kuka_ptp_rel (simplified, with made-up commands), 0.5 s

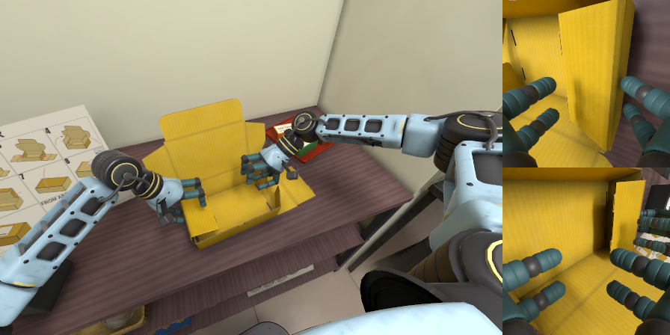R joints 85 67 -105 97 -42 54 96, 469 -188 99, 1 75 -66, 1 66 75, 40, tips 19 -28 113, 19 28 112, -19 28 113, -19 -28 113. L joints 52 23 -58 95 -110 83 147, 468 -19 84, -1 -46 -89, 2 89 -46, 59, tips 19 40 123, 19 -35 120, -19 -36 121, -19 50 131. Torso joints 675. Base. Camera 126 -35 574, 61 -28 -74, -42 -91 0

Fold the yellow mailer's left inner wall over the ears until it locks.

R: PTP_REL {A1 -1.70, A2 -1.46, A3 0.04, A4 -2.19, A5 0.71, A6 -0.45, A7 -1.81}
L: PTP_REL {A1 -1.49, A2 1.37, A3 0.50, A4 0.04, A5 0.50, A6 -1.63, A7 -1.77}
L: GRIP(53.3)
L: SET_thumb({thumb_x 0.0, thumb_y -2.0, thumb_z -4.4})
L: SET_index({index_x 0.0, index_y -0.2, index_z -4.6})
L: SET_middle({middle_x 0.0, middle_y 0.0, middle_z -4.6})
L: SET_ring({ring_x 0.0, ring_y -5.4, ring_z -4.5})
